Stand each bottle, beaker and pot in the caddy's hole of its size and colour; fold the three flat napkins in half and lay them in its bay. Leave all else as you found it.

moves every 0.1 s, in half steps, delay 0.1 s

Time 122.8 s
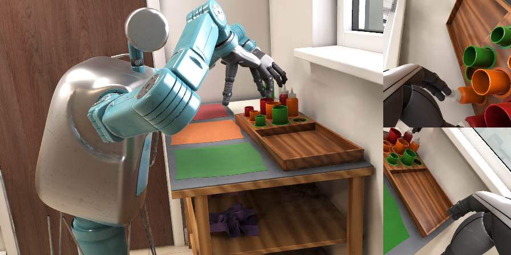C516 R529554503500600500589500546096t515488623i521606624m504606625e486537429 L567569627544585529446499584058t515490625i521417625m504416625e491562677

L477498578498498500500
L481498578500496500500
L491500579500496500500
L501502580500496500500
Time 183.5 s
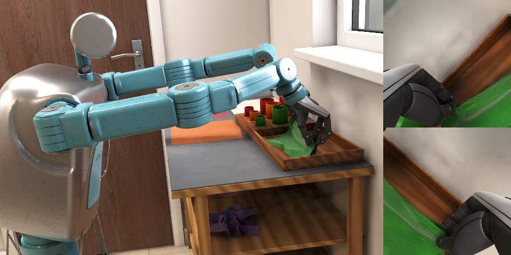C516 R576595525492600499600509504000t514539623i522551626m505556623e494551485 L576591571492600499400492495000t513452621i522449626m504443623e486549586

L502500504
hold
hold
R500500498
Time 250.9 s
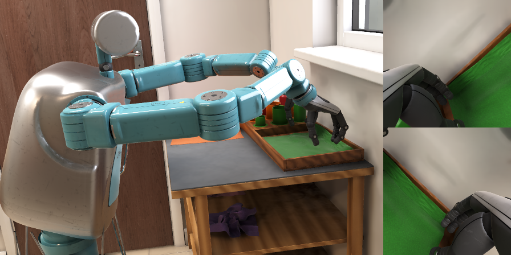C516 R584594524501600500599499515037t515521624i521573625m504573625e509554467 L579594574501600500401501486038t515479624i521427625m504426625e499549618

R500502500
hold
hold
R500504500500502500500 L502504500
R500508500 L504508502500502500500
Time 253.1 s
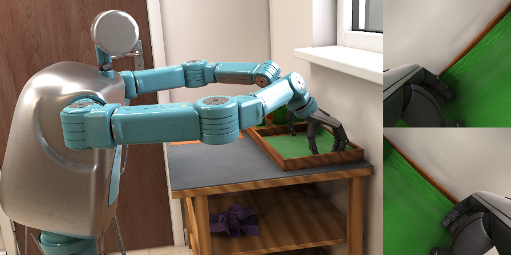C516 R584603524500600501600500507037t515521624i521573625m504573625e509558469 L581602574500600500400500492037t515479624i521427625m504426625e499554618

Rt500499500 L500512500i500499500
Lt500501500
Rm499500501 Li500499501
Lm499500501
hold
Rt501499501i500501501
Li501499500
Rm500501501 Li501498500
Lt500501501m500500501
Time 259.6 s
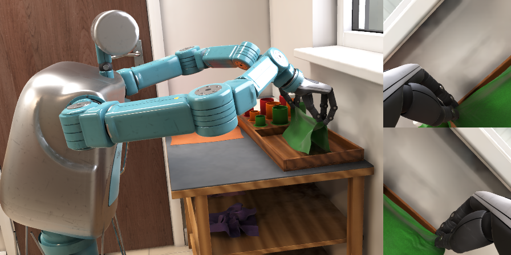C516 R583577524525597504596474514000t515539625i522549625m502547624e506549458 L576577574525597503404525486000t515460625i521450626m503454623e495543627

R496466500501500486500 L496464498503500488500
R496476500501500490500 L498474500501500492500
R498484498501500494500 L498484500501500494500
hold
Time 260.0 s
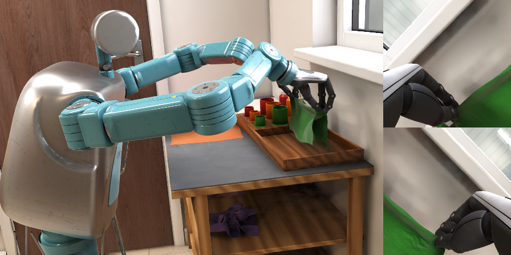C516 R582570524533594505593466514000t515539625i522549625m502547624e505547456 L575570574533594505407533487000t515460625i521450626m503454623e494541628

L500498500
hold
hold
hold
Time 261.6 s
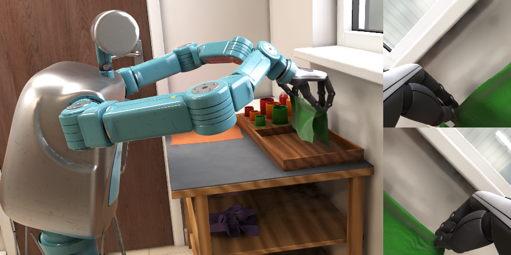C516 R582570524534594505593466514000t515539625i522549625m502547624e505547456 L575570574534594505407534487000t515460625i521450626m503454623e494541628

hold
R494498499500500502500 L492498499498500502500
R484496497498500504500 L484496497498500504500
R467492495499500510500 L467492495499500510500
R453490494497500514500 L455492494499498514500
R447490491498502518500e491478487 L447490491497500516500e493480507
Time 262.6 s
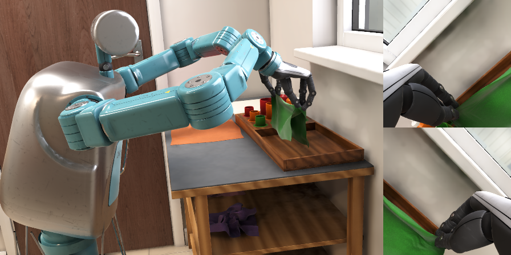C516 R565567521517599503598483514000t515540625i522550625m502547624e503542451 L557567571517599502402517486000t515460625i521450626m503454623e491536631

R443500493497500514500 L445498491497500514500
R443502493497500512500 L443500493499500512500
R443500491499500512500 L443502493499500512500e493488507
R443502491499500512500 L443502491499500512500
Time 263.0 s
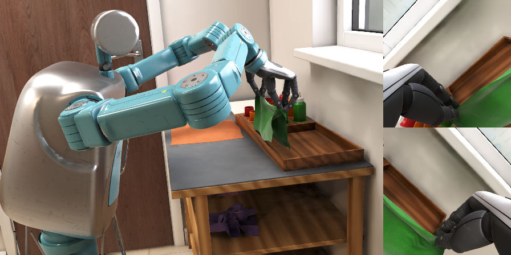C516 R551567519507600501599493514000t515540625i522550626m502547624e501541448 L543567569506600501401506486000t515460625i521450626m503454623e490534633

R445504493497500512500e491488487 L443502491499500512500
R447506495497500510500 L447506493499500510500
R451512492499500510500 L451514494499498510500
R463526493499500508500 L463528493499500508500
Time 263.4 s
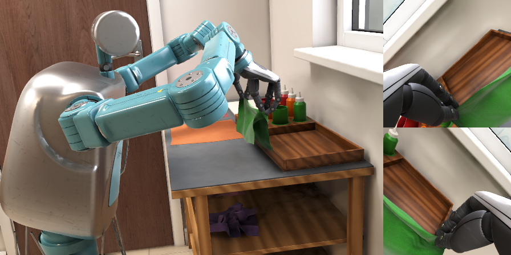C516 R540568518500600500599500514000t515540625i522550626m502547624e499540445 L533568567500600500401500486000t515460625i521450626m503454623e489533634

R474540496 L475538494
R486548499 L486546497
R500548500 L498548500
R516542503500500498500 L516544503500500498500
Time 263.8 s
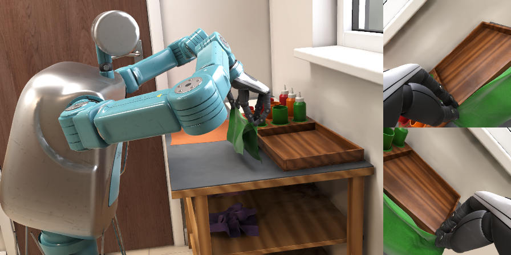C516 R535576517498600499599502514000t515540625i522550626m502547624e499544443 L528576566498600499401498486000t515460625i521450626m503454623e490538635

R531536505502500496500 L533536505502498496500
R543528506501500494500 L543528506501498494500e504512500
R551524506501500492500 L551524506501500492500e502510502
R555520507501500492500 L555520509501500490500
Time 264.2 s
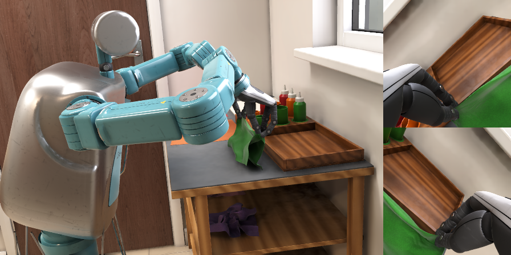C516 R544584518502600500599498514000t515540625i522550626m502547624e501549444 L537584568502600500401502485000t515460625i521450626m503454623e491541635

R555518507501500490500 L555518509501500490500
R555514509503500490500e507508513 L555514507501500490500
R557510509503500488500 L555510507501500488500
R557508507503500486500 L555508507501500488500
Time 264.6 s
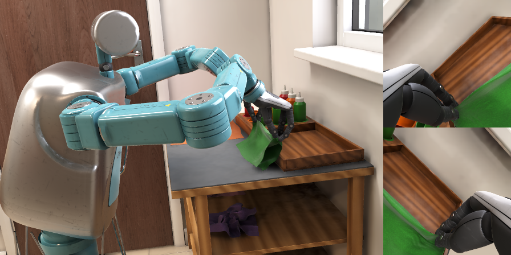C516 R555587520507600501599493514000t515540625i522550626m502547624e502551447 L548587569508600501401508485000t515460625i521450626m503454623e492544633

R555510507501500488500 L557510509501502488500
R557510507501500488500 L557512509501500486500
R557512509503500486500 L557512509503500486500e505506492
R555514509503500486500 L555512507503500486500
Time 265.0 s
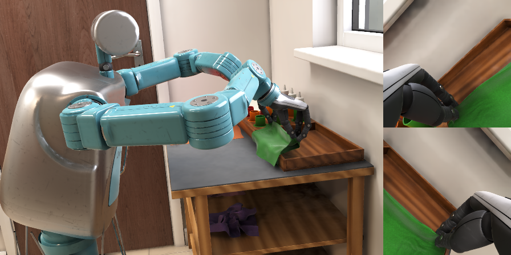C516 R567589522516599502598484514000t515540625i522550626m502547624e504554451 L560589571517599502403517485000t515460625i521450626m503454623e494547632

R555516507503500486500 L555514507503500486500
R555516507503500484500e508512517 L555518509501500486500
R555518507503500484500e506512518 L555518509501500486500
R553518507503500486500 L553518507503500484500
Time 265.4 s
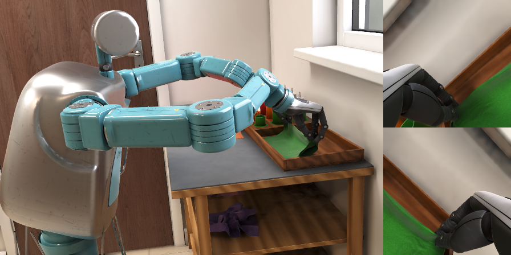C516 R579592523526596504595473514000t515540625i522550626m502547624e506557455 L572592573526597504405526486000t515460625i521450626m503454623e495550629

R551522508503500486500 L551522508503500484500
R549528508503500484500 L549528508501500484500
R545528506503500486500 L545528506501500486500
R533522505501500490500 L532520503501500490500
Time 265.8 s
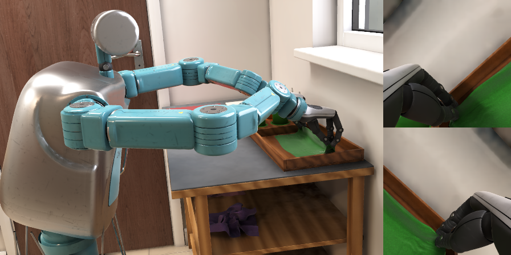C516 R591597525536593505592464513000t515540625i522550626m502547624e507562460 L583597575536593505408537486000t515460625i521450626m503454623e497556626

R520512502501500492500 L518512502501500492500
R508506501 L508508501
hold
hold
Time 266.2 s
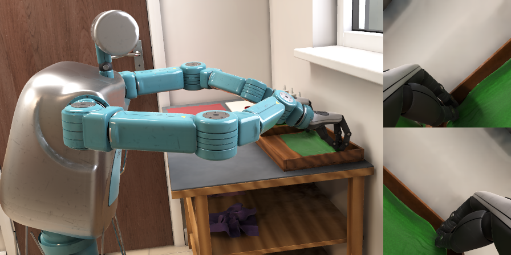C516 R594599526540591506590459513000t515540625i522550626m502547624e507564462 L587599575540591506410541487000t515460625i521450626m503454623e497558624

hold
hold
hold
hold
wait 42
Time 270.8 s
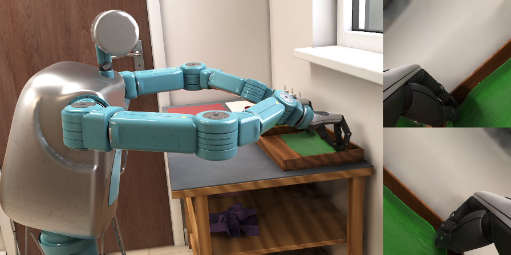C516 R594599525540591506590459513000t515540625i522550626m502547624e507564461 L587599575540591506410541487000t515460625i521450626m503454623e497558624

hold
hold
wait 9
Rt504534483i497478489m503493496 Lt504467483i497523488m502506496
Rt502520491i498491495m502500498 Lt503481492i498511495m501499499
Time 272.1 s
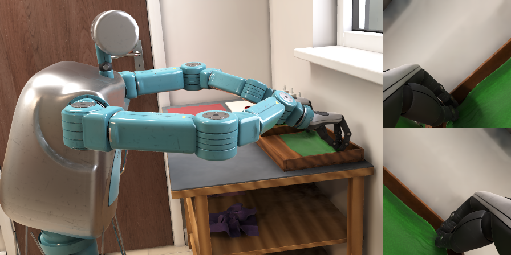C516 R594599525540591506590459513000t515540625i522550626m503548624e507564461 L587599575540591506410541487000t515460625i521450626m503454623e497558624

Rt501500498i499505499m501510501 Lt501500498i500495499m501488501
Rt500492499i500512501m499513501 Lt500508500i500490500m501487502
Rt500490500i500510500m500513502 Lt501510500i501489499m501485502
Rt500490501i500508500m500508501 Lt501511500i500491499m501489501
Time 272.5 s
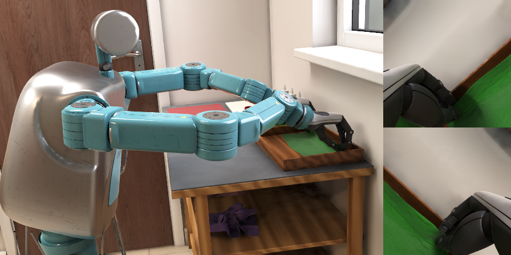C516 R594599525540591506590459513010t515535624i521560626m504560625e507564461 L587600575540591506410541487009t515465624i521441625m504441625e497558624

Rt500496500i500502499m500502500 Lt500504500i500496500m500496501
Li500500501m500501500
Rt500501500i500499500 Lt500499500
Rm500499500 Li500502500
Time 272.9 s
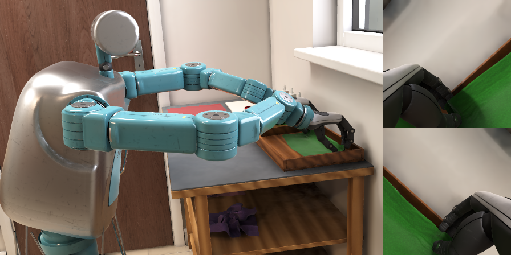C516 R594599525540591506590459513016t515531624i521562625m504563625e507564461 L587600575540591506410541487016t515469624i521437626m504438625e497558624

Lt500499500
hold
hold
R498490500 L498490500500500502500
R496478498500502504500 L496478500500500504500
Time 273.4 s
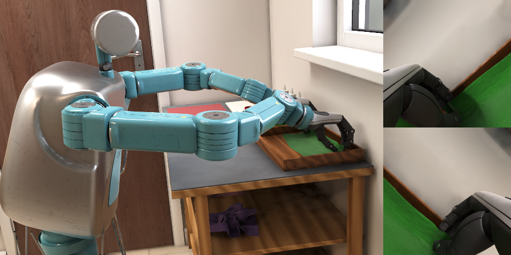C516 R594599525540591506590459513015t515532624i521562625m504562625e507564461 L587599575540591506410541487015t515468624i521438625m504438625e497557624

R490460497499502508500e502466498 L490458499499500508500e498466504
R480446498497500514500 L480446498497500514500
R468444497497500516500 L470442497498500518500
R457450496498500518500t500497500i500503500m500503500 L459450496498502520500t500503500i500497500m500497500
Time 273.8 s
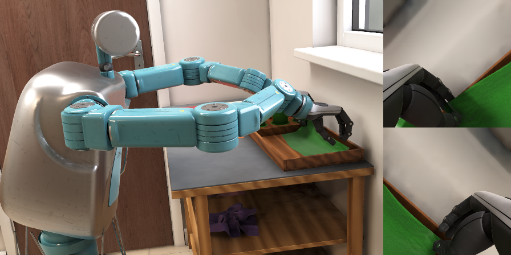C516 R591590525534594505593466513015t515532624i521562625m504562625e507556460 L584590575533594505407534486015t515468624i521438625m504438625e497550625

R447462495498500520500t500491500i500508500m500508500 L447462495498502520500t500509500i500491500m500491500
R439470495498500520500t500488500i500512500m500512500 L437472496498500518500t500512500i500488500m500488500
R429482494496500518500 L429480496498498518500e486474521
R425488497498500518500 L425488497498500518500e486476521
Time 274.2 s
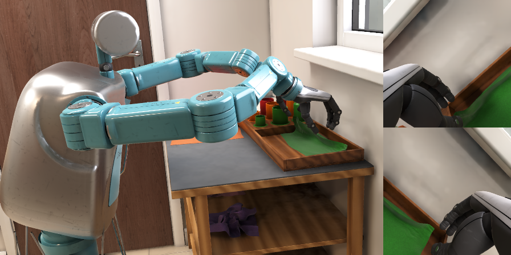C516 R579583524521598503597479513033t515523624i521571625m504571625e506551456 L571583574520598503403520486034t515478624i521429625m504428625e494544629

R421492497498500518500 L421492497497500516500e484482525
R422496499497500516500 L422494499499500516500
R422498503497502514500e493482487 L424496503499500516500
R425500511497502514500 L429500512499502514500
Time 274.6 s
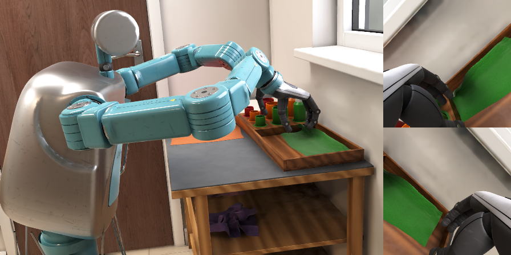C516 R562581523509600501599491514039t515520624i521574625m504574625e504548452 L555581573509600501401509486040t515481624i521426625m504426625e491541635

R428504522499502512500 L432506526499502510500
R429508532499504508500 L435508536499504508500
R429512538499506506500 L440512544499504506500
R431512542500506504500 L442514547498506504500e457506554
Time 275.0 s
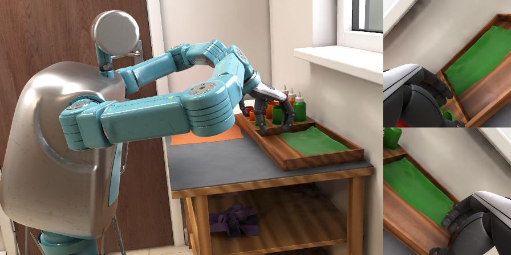C516 R546582528503600500599497511039t515520624i521574625m504574625e505546455 L540582579503600500401503489040t515481624i521426625m504426625e484543645

R436514546500506504500 L444514549500506504500
R440514549 L446514553500504504500
R451518557498502504500e513496555 L457516560500502504500
R463520563500502502500e512496563 L468518567500502504500
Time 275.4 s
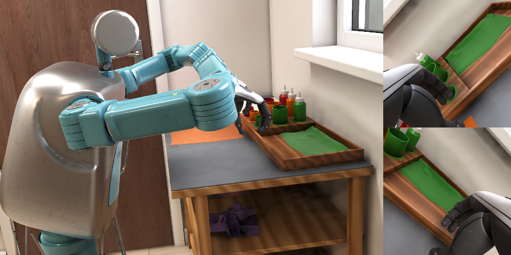C516 R532585538501600500600499508039t515520624i521574625m504574625e507546465 L528585590501600500400501492040t515481624i521426625m504426625e473545657

R474520571e510502571 L476520572500502502500
R481520576e507504578 L481522576
R483522578 L483522578
R483522578500500500500 L483522578
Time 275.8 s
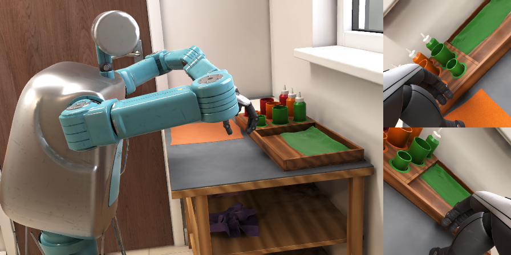C516 R526590555500600500600500507039t515520624i521574625m504574625e509547481 L523590608500600500400500493040t515481624i521426625m504426625e458550667

R485520576 L483520576
R484518570e490494569 L484520570
R488514551e488484549 L488514551
R493510533e491484531 L493508533
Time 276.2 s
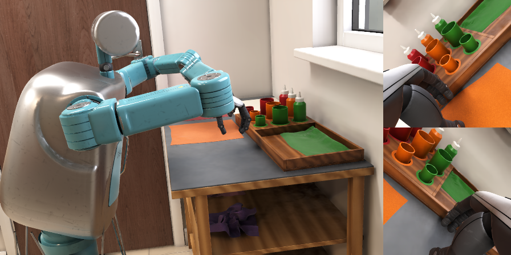C516 R523594570500600500600500507039t515520624i521574625m504574625e507546495 L519594622500600500400500493040t515481624i521426625m504426625e444554673

R497504514 L497504514
hold
hold
L500500500
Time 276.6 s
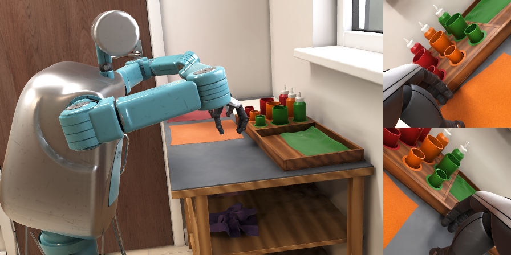C516 R523595572500600500600500507039t515520624i521574625m504574625e507545497 L519595624499600500400499493040t515481624i521426625m504426625e442554673

hold
B497503500
B489513500
R498500502 B479525500
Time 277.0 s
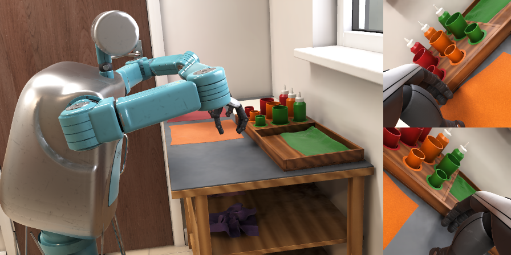C516 R520595575500600500600500507039t515520624i521574625m504574625e505545499 L516595627499600501400499493040t515481624i521426625m504426625e440554675

B471533500
B468536500
B471533500
B479524500
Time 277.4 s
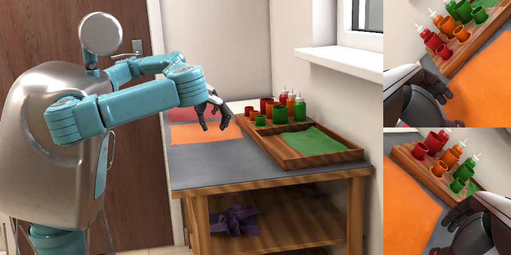C516 R505595589500600500600500507039t515520624i521574625m504574625e490545513 L501594641500600500400500493040t515481624i521426625m504426625e426554689

B491511500
hold
hold
hold
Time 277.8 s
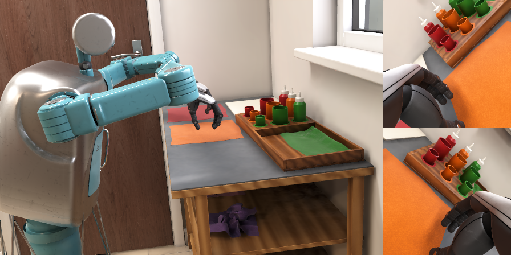C516 R505595590500600500600500507039t515520624i521574625m504574625e488545515 L501595642499600500400499493040t515481624i521426625m504426625e424554692

hold
hold
R500504500 L500504500
R500510500 L500510500
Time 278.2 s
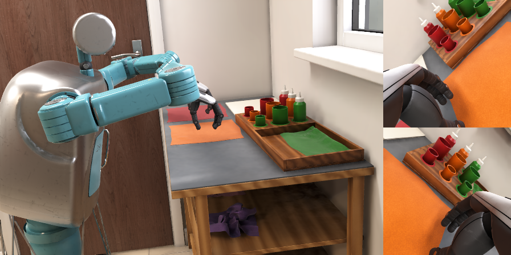C516 R504595590500600500600500507039t515520624i521574625m504574625e488545515 L501595642500600500400500493040t515481624i521426625m504426625e424554692

R498520498 L500520500
R498528498 L498528500
R498532498 L498532498
R498530498 L498532498
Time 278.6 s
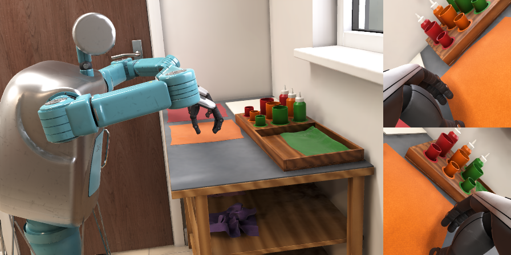C516 R504600590500600500600500507039t515520624i521574625m504574625e489548515 L500600642499600500400499493040t515481624i521426625m504426625e423556692

R500522498 L500524500
R500516498 L500514500
L500506500
hold
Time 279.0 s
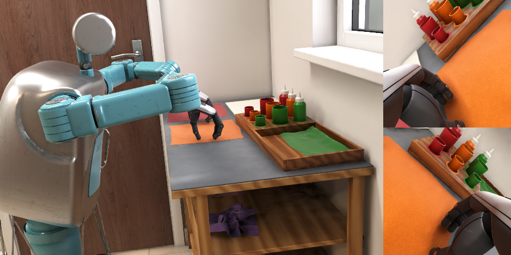C516 R504604590500600500600500507039t515520624i521574625m504574625e489551515 L500604642499600500400499493040t515481624i521426625m504426625e423556692

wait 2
R500502500 L500502500
R500506500 L500506500
R500508500 L500508500
R500508502 L500508500
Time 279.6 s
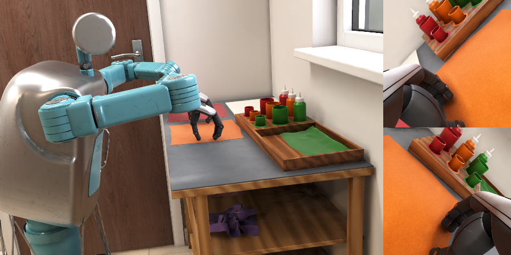C516 R504605590500600500600500507039t515520624i521574625m504574625e489551515 L500605642499600500400500493040t515481624i521426625m504426625e423557692

R498510502 L500510500
R500512500
R500510500
hold
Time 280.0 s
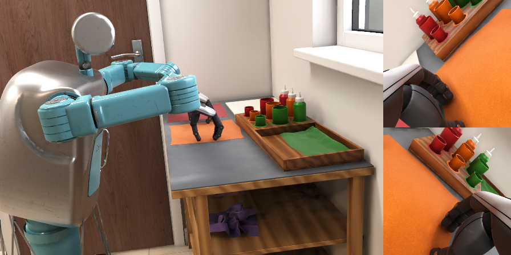C516 R504605590500600500600500507040t515519624i521574625m504574625e489551515 L500605642500600500400500493040t515481624i521426625m504426625e423557692

hold
hold
Rt501499500 Li500499500
R500508500 Lm500499501
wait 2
Rt500504500i500495500m500495500 Lt500495500i500504500m500504500
hold
Ri500495500 Li500504500m500505500
R500510500t500505500i500495500m500501500 Lt500494500i500504500m500505500
